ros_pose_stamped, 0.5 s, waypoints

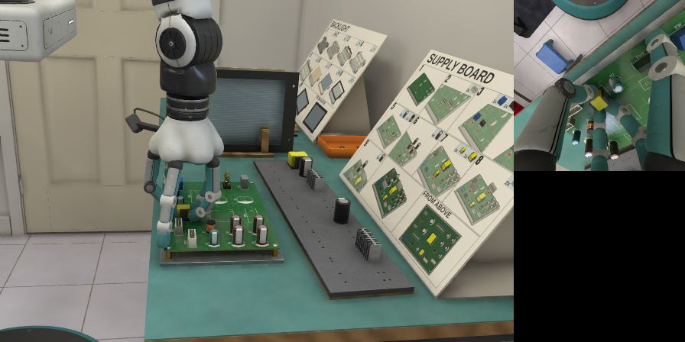R 390 -227 36, -1 0 -100, 100 -3 -1, 14, tips 0 -17 145, 89 -29 146, 7 12 144, -8 13 145, -89 -29 145. Base. Camera 367 -926 376, 17 92 -36, 99 -16 7
pose: {position: {x: 0.3901, y: -0.2268, z: 0.0360}, orientation: {x: -0.718, y: -0.696, z: 0.001, w: 0.004}}
gripper: {position: 0.0145}
thumb: {thumb_x: 0.0000, thumb_y: -0.0166, thumb_z: 0.1451}
index: {index_x: 0.0889, index_y: -0.0291, index_z: 0.1455}
middle: {middle_x: 0.0067, middle_y: 0.0125, middle_z: 0.1442}
ring: {ring_x: -0.0082, ring_y: 0.0125, ring_z: 0.1448}
little: {little_x: -0.0888, little_y: -0.0289, little_z: 0.1453}
base: {forward: 0.0000, left: 0.0000, turn_left: 0.000}

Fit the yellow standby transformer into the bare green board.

pose: {position: {x: 0.3901, y: -0.2258, z: 0.0382}, orientation: {x: -0.717, y: -0.697, z: 0.001, w: 0.007}}
gripper: {position: 0.0001}
thumb: {thumb_x: 0.0000, thumb_y: 0.0101, thumb_z: 0.1266}
index: {index_x: 0.0887, index_y: -0.0292, index_z: 0.1456}
middle: {middle_x: -0.0047, middle_y: -0.0065, middle_z: 0.1301}
ring: {ring_x: 0.0056, ring_y: -0.0077, ring_z: 0.1295}
little: {little_x: -0.0885, little_y: -0.0287, little_z: 0.1455}
base: {forward: 0.0001, left: 0.0000, turn_left: 0.000}
